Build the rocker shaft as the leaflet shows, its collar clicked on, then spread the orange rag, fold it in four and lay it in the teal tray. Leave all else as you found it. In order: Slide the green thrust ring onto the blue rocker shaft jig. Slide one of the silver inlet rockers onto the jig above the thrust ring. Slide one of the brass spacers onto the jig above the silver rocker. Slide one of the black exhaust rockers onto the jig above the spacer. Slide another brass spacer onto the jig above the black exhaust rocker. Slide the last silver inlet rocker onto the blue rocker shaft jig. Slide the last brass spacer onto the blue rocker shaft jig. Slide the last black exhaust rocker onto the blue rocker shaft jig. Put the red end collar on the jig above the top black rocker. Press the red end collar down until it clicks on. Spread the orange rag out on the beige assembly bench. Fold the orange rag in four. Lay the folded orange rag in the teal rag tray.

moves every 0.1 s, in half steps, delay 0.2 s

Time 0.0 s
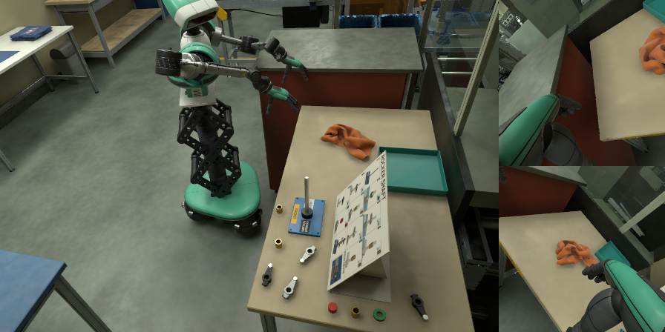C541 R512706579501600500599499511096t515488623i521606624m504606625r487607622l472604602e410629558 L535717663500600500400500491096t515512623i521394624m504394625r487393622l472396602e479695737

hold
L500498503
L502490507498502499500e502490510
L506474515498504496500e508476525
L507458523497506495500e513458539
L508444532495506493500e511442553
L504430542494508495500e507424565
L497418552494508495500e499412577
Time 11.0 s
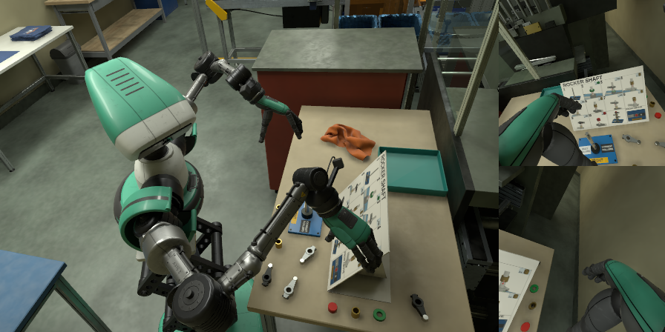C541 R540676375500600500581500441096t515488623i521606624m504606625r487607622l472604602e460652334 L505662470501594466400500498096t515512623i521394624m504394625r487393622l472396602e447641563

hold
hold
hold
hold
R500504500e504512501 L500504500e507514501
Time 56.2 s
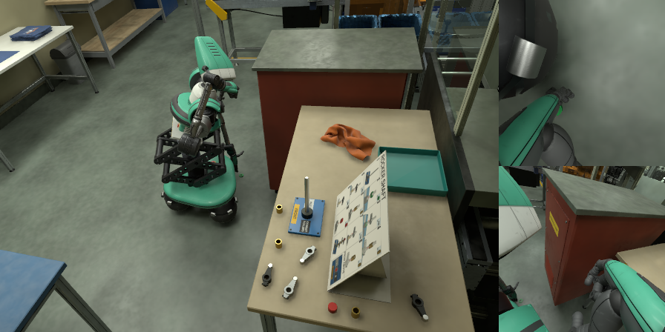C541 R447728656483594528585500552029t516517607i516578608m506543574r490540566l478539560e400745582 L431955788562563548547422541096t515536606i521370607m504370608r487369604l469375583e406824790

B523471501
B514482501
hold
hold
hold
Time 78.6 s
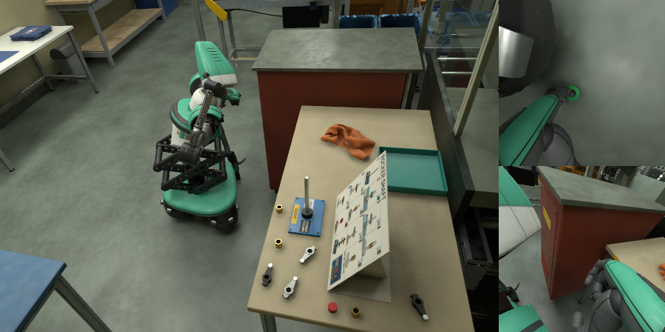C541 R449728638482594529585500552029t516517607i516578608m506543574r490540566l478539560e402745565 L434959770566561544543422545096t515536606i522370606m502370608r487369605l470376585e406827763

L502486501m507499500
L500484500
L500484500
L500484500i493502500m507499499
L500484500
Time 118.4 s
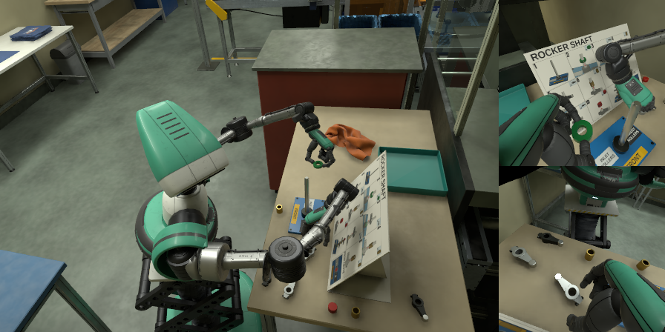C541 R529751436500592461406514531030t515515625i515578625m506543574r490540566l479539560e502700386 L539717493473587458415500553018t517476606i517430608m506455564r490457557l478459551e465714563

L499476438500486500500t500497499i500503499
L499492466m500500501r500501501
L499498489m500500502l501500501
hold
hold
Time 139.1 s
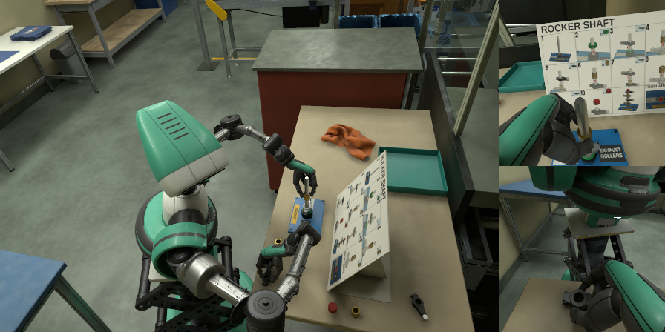C541 R484761411475587457413500550014t515527624i515568625m507544567r490540560l479540554e486702349 L526734474501587450400500499009t516470624i515436625m507455563r490457556l478458551e457716569

R481454539500516500500t501508498i501492498m500500497r500501498l500501499 L498524499t500501500i500499500
R470460569500530500500t501510498i501490498m500501498l500501499e508482512 L500508500t500501500i500499500
R469460586500536500500t501512497i501488497r500501499l500501499e515480523 Lt500502500i500498500
R475456591500536500500t501514496i501486496r499501499l500501499e517482524 L499494504t500506500i500495500m500500502r500501501l500501501
R485452591500538500500t501516496i502484495e517482527 L499472514t500508500i500494500m500501506r500500503l500500503
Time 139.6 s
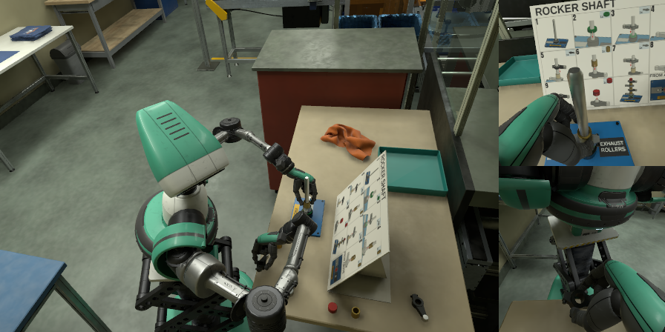C541 R480751421469587461421500562014t515527624i515567625m507545563r490542557l478541552e486699350 L526743474501587450400500499012t516472624i515433626m507455563r490457556l478458551e455720569

R492448589502538501500t502518495i503483494r500501499e516476531 L499450530t500506500r500502506l500501504
R502444587502538501500t502519495i503481494e515472533 L497438557m500500506r500501503l501502506
R510442586503538500500t502520494e511472527 L495438579m500500506r500503504l501502504
R520442583501538498500e512474530 L489442589503508500500r500502503l500500502
R530440581500538500500e514490530 L482442589507518501500r500501503l500500501
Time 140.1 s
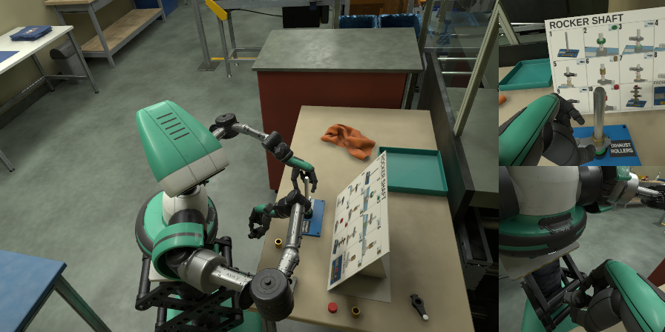C541 R477738444458586472445500584014t515527624i515566625m507545563r490543556l478542551e491693358 L525733483501587450400501499023t515480624i515427626m507456570r490459561l478460557e451716572

R539438576500538500500e516502528 L478432578510524500500r500500502
R546440571502538501500e514502527 L476420565510526500500m499500501l501501502
R554440564503538500500 L476408552511528499500r500499501l501500501
R560442559501538498500 L475404547511528499500r500499501l501500501
R567444554501538498500 L473404545511528499500
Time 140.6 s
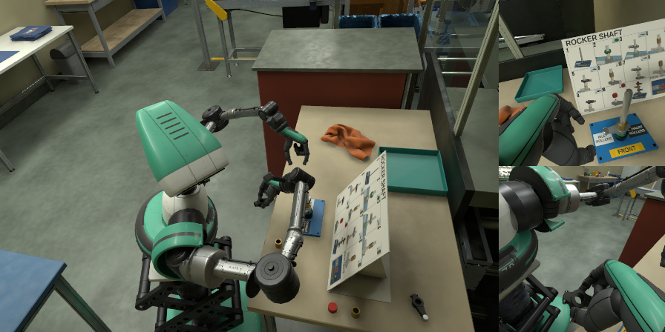C541 R486723465451586488476500597014t515527624i515566625m507545563r490543556l478542551e495690367 L520715504493590457401501516023t515480624i515427626m506457574r490460565l479461559e438708577

R575448548500538500500e509492530 L471410546510528498500
R582450538500538500500e507490529 L475430544510524498500e511480496
R589456531500538500500e503480525 L478456539508518499500
R593462522501538498500 L487478523
R595470513500538497500 L494496508
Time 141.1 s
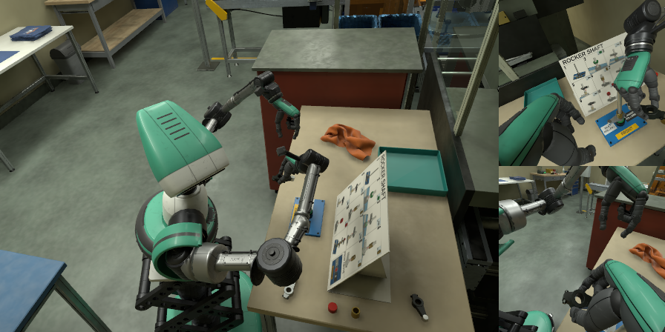C541 R505709478449586505510500600014t515527624i515566625m507545563r490543556l478542551e497686375 L513693516487594467408501538023t515480624i515427626m506457574r490460566l479460560e442703576

R600476501500538497500
R599484493500536497500e497488510
R584492488500530500500e497490507
R564496488500524500500 L500498500
R535498492
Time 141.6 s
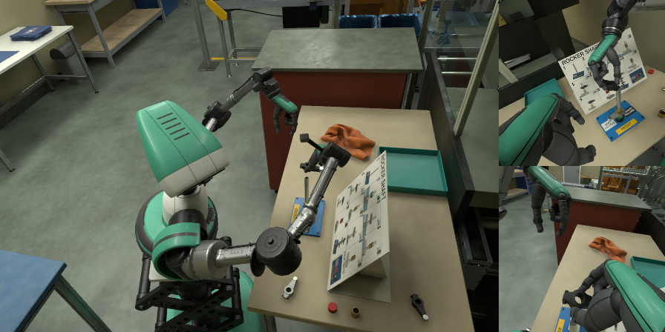C541 R530702480454586521542500591014t515527624i515566625m507545563r490543556l478542551e497682380 L512692518486594469409500541023t515480624i515427626m506457574r490460566l479460560e442702576

R511500496500504497500
hold
hold
R478500492497500495500
R459502484493500487500
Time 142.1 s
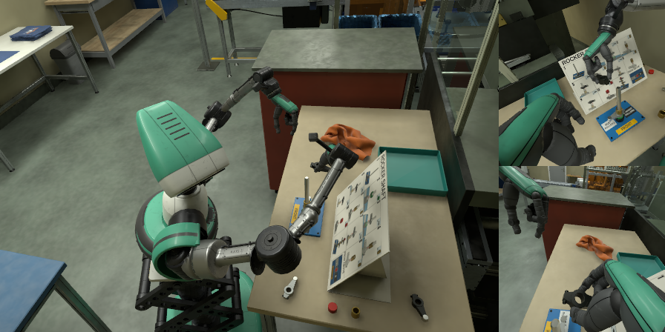C541 R537702479456587525549500587014t515527624i515566625m507545563r490543556l478542551e497681381 L512692519486594469409500541023t515480624i515427626m506457574r490460566l479460560e442702576

R448504478491500482500
R451510481490500484500
R466518488493500489500e483484473
R484524495496500492500
R494524498
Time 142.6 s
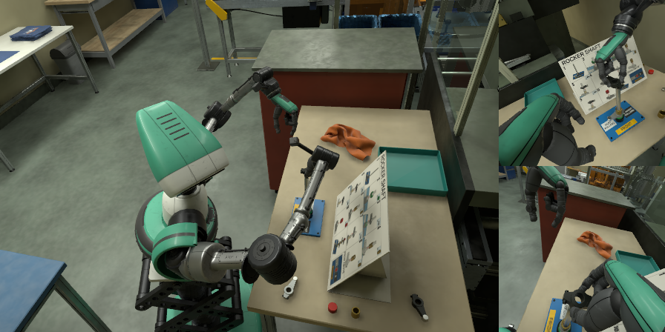C541 R527704475467592519549500587014t515527624i515566625m507545563r490543556l478542551e493678373 L512692518486594469409500541023t515480624i515427626m506457574r490460566l479460560e442702576

R498524499
R500526500
R499530502500500503500
R499538502502502504500
R500548500502506507500
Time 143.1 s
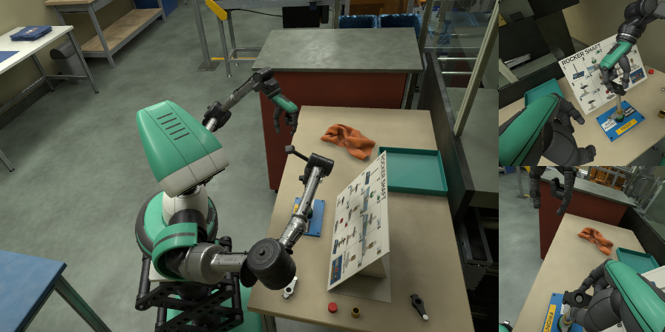C541 R526711475469593518549499587014t515527624i515566625m507545563r490543556l478542551e492678370 L512692518486594469409500541023t515480624i515427626m506457574r490460566l479460560e442702576

R498560499505516509500e499520482
R500568497508524512500e495516475
R500570497511530512500e493516474
R500570497510530510500e493514477
R498560499507520508500e497512487
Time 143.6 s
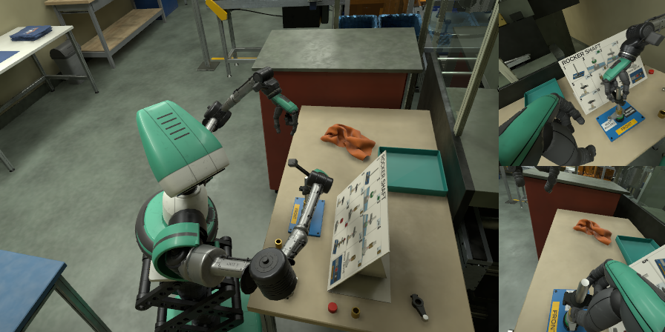C541 R526726474464590527560500580014t514527624i515566625m507545563r490543556l478542551e492683366 L512692518486594469409500541023t515480624i515427626m506457574r490460566l479460560e442702576

R499542502503510503500t502514496i503485496
R499524502t501505499i501495499
Rt500499500i500501500
R499500502500500500500i499502500
Rt501499500i500502500
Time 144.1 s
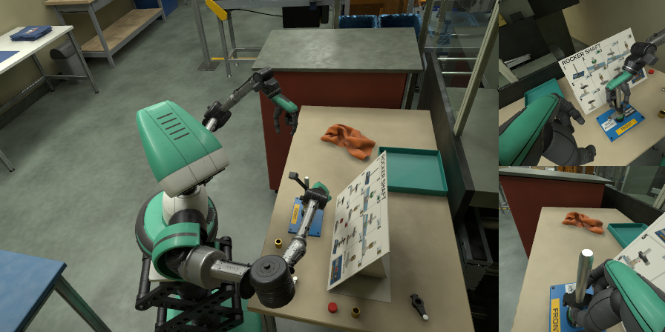C541 R526738475464587535570499572015t514526624i515567625m507545563r490543556l478542551e492686363 L512692518486594469409500541023t515480624i515427626m506457574r490460566l479460560e442702576

R500498500t501498500i500502500
Rt500495500i500505500m500499502r500499501l500499501
Rt500493500i500507500m500499505r500499502
Rm500498507r500498506l501498505
Rt501497500m500499507r500499504l501499504
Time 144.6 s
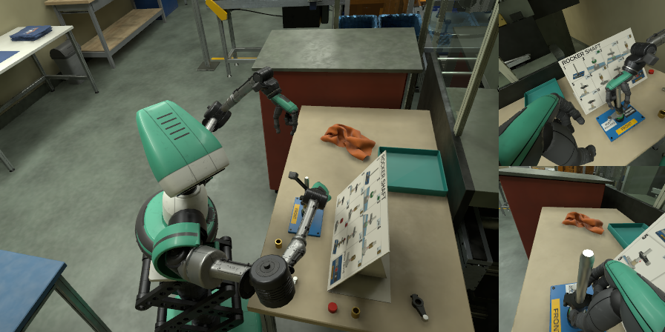C541 R526738475464587535570500572022t514522624i515572625m507544564r490542556l478541551e492686363 L512692519486594469409500541023t515480624i515427626m506457574r490460566l479460560e442702576

Rm499500505
Rm499501503r500500502l500500502
Rm500501502
R500500500r500500502l500500502
Rm500500501r500500502l500500502
Rr500500502
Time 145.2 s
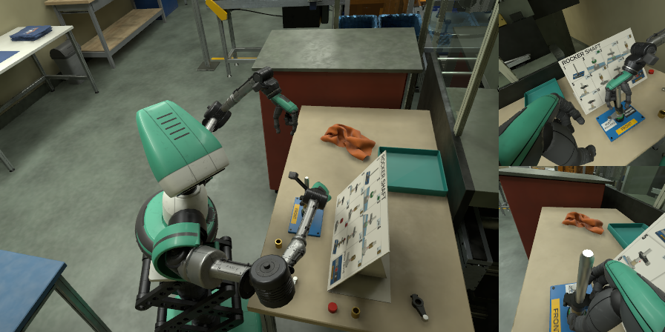C541 R526737475464587535570500572028t515517624i515576625m506544574r490541562l478539557e492686363 L512692519486594469409500541023t515480624i515427626m506457574r490460566l479460560e442702576

R501500498r500500502l501500501
R509500489l501500501
R518498478r500499501
R518498471
R512500469
R502500468
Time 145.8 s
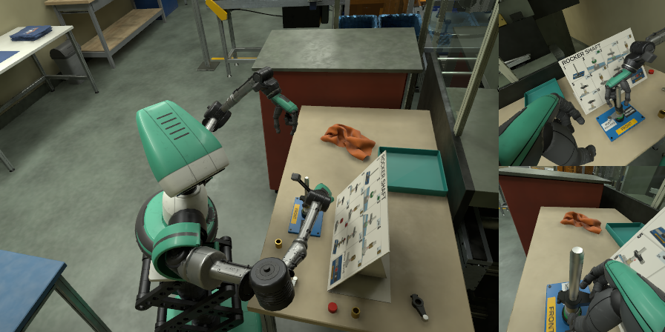C541 R529737472465587535570499572028t515517624i515576625m506544574r490540566l479539559e491687362 L512692519486594469409500541023t515480624i515427626m506457574r490460566l479460560e442702576

R492500468
R485500467
R481498472e480494474
R478498480
R477498487
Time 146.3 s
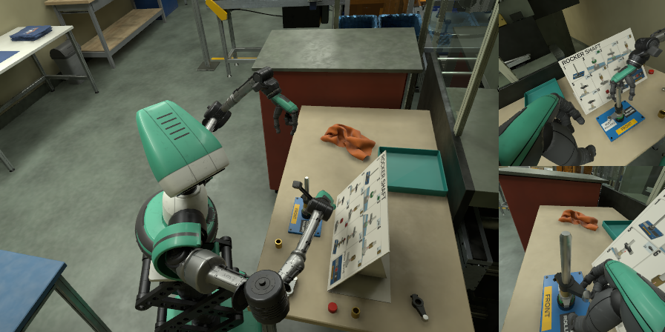C541 R528738463465587535570499572028t515517624i515576625m506544574r490540566l479539559e488690355 L512692519486594469409500541023t515480624i515427626m506457574r490460566l479460560e442702576

R481498492
R487490494
R499472492
R513452484
R535444466
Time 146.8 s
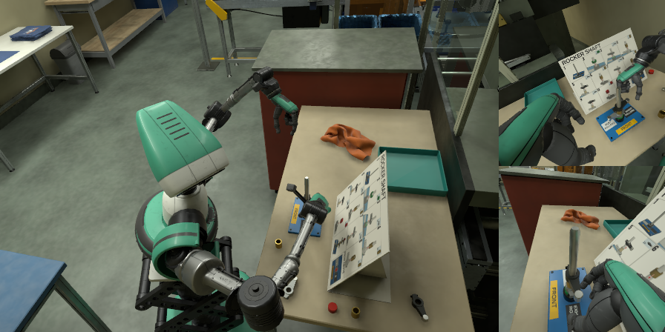C541 R523736460465587535570500572028t515517624i515576625m506544574r490540566l479539559e484688351 L512692519486594469409500541023t515480624i515427626m506457574r490460566l479460560e442702576

R548444447500498500500
R529458436499488502500t500505500i500495500m500500499
R494478438500478503500t500501500i500498500m500500501e482512475
R455512453502470501500t500506499i500494499m500500499e479518472
R436540468500464500500t500499500i500501500m500500501e480526474
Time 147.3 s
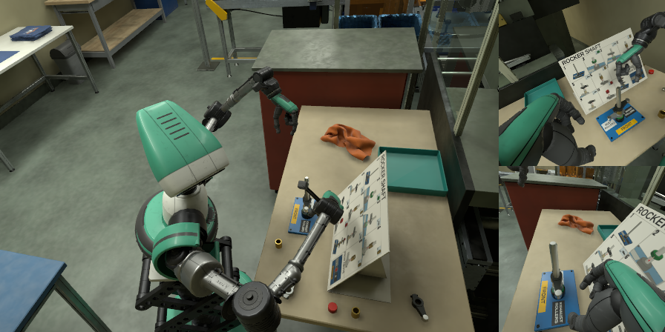C541 R530724449462587533566500575024t515520624i515574625m506544574r490540566l479539559e482689348 L512692519486594469409500541023t515480624i515427626m506457574r490460566l479460560e442702576

R427564479499460502500e488534480
R429568486500460500500m500500501e491530485
R429572489500460500500e496528492
R432570489499462502500e498526493
R440558488499468502500e500522497
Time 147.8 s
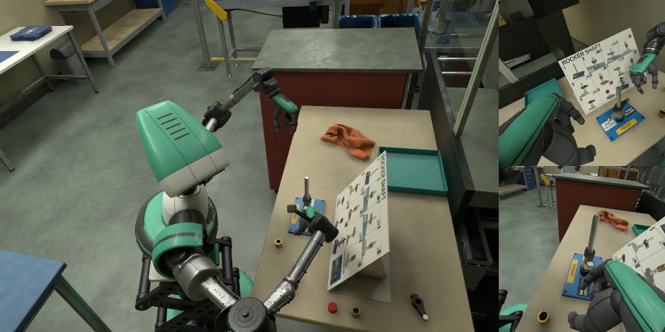C541 R513737441454587519538499593025t515519624i515575625m506543575r490540566l479539559e477696342 L512692519486594469409500541023t515480624i515427626m506457574r490460566l479460560e442702576

R452546489500474500500e498516496
R474522494
hold
hold
R500500500
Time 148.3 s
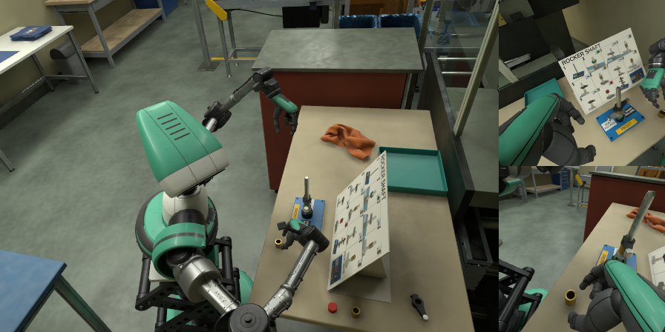C541 R501749438451587509517500599025t515519624i515575625m506543575r490540566l479539559e477701341 L512692519486594469409500541023t515480624i515427626m506457574r490460566l479460560e442702576

R496502502
R486508514499498502500
R477518528
R479530526
R483538517t500503500i500497500
R491540508t500508500i500492500
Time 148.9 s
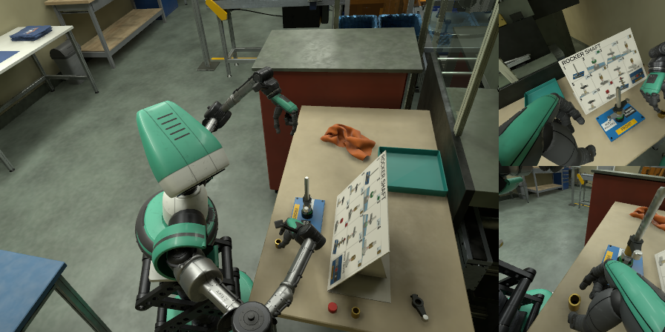C541 R498751442450586507516501599025t515519624i515575625m506543575r490540566l479539559e478701342 L512692519486594469409500541023t515480624i515427626m506457574r490460566l479460560e442702576

R499534502t500512500i500488500
R501520498t500508500i500492500
Rt500504499i500495499m500500499
Rt500508498i501491497m500500497r500501498l500500498
Rt501513496i502487495r500500497
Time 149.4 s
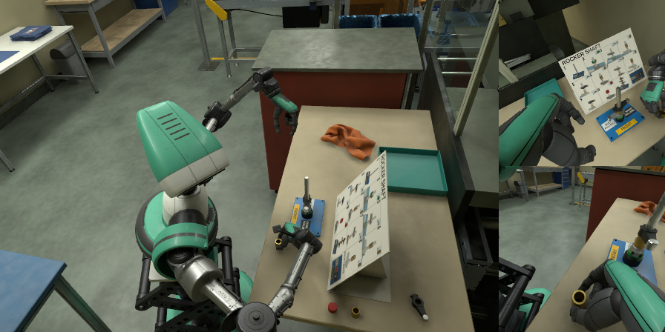C541 R497759443450586508516500599011t515528624i515565626m506543575r490540566l479539559e480704343 L512692518486594469409500541023t515480624i515427626m506457574r490460566l479460560e442702576

R500500500i502488496m500500497r500500497l501500497
Rt501514497i502488497m500500497r500500497
Rm500500497r500500497l501500498
R500496500m500500497r500500497l500500498
R502476501t500508498i501491498m500500497r500500497l500500498
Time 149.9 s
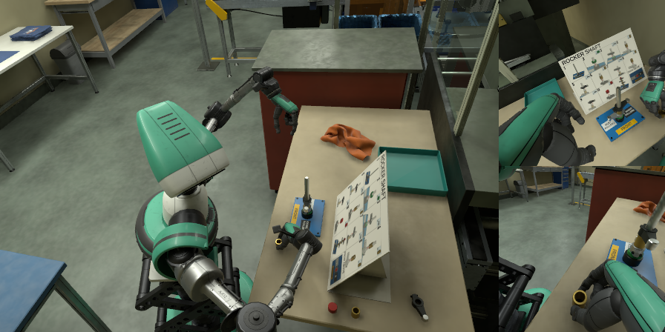C541 R497759443450586508516500599009t515530624i516564625m506544570r490540562l479540556e479704343 L512692519486594469409500541023t515480624i515427626m506457574r490460566l479460560e442702576

R508452506500504500500t500504499i500495499m500500497l500500498e500478503
R526434521500514500500m500500497r499501498l500501498e505468507
R546424535500526500500m500501498l500501499e511468514
R555420540500530500500t501506498i501493498r499502500e515466520
R555414540500532500500t501507498i501492498r500502499l500501499e512458520
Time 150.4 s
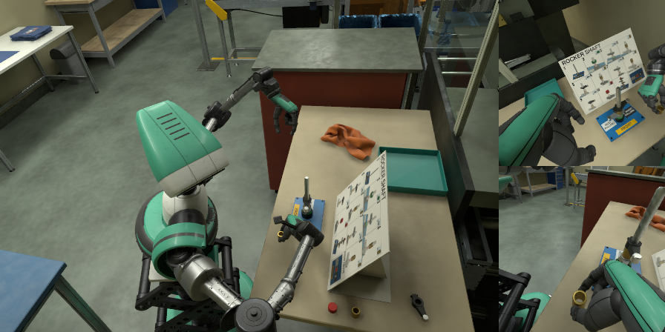C541 R501749446451586511523500597010t515529624i515565625m507544565r490540558l479540553e480700344 L512692518486594469409500541023t515480624i515427626m506457574r490460566l479460560e442702576

R551412539500532500500t501509497i502491497m500500499
R549412538500532500500t501505499i501495499
R549412538500532497500
R551414539500534497500m500500501l500500501e506446531
R553414540500534500500t500506499i500494498r500500501e507444536
